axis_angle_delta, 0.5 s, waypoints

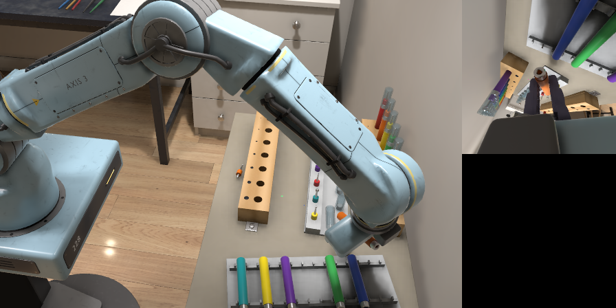R 706 -8 94, 12 36 -92, -75 -58 -32, 15. Camera 546 -500 684, -11 74 -67, 99 15 1

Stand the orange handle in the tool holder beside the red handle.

position: -5.7 9.6 5.4; rotation: -0.36 -0.58 0.73 34.0; gripper: 0.0
